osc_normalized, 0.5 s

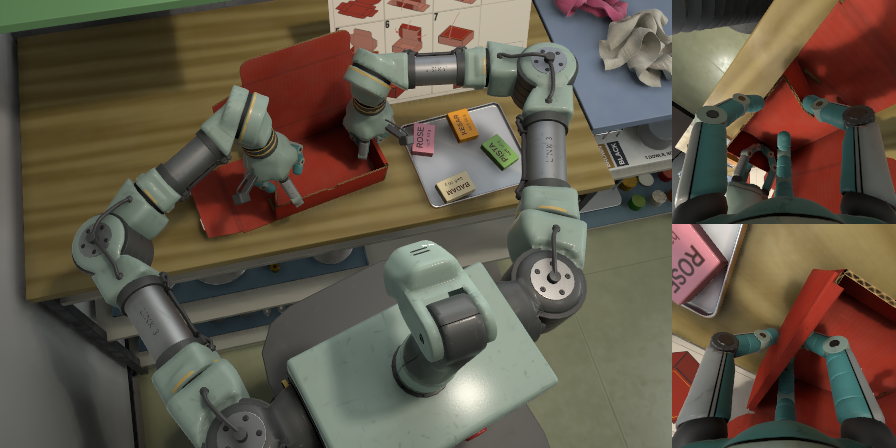R 494 -227 27, -1 -5 -100, 14 99 -5, 6, tips 0 -14 143, 6 7 141, -6 8 141. L 460 -33 78, -12 -23 -97, 45 86 -25, 52, tips 0 33 147, 29 -17 147, -30 -17 146. Base. Camera -37 176 1116, 34 -22 -91, -47 -88 4

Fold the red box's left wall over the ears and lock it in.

[0.004, 0.048, -0.007, 0.001, 0.004, 0.025, 0.20, 0.000, -0.195, 0.021, 0.169, 0.085, 0.033, -0.174, 0.086, 0.033, 0.268, 0.625, 0.106, -0.580, 0.182, 0.610, 0.43, 0.000, -0.012, -0.003, -0.010, 0.007, -0.003, 0.014, 0.006, -0.003, 0.000, 0.000, 0.000]
